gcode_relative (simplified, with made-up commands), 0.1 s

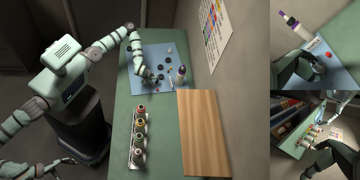R 406 -377 247, 84 9 -53, -10 99 0, 81, tips 13 -10 103, 18 89 104, 3 90 105. L 429 415 38, 0 0 -100, -62 -79 0, 38, tips 13 -14 105, 20 -65 105, 5 -65 105. Base. Camera 792 -420 1306, -29 47 -83, 85 53 0

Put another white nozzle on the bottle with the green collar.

G4 P0
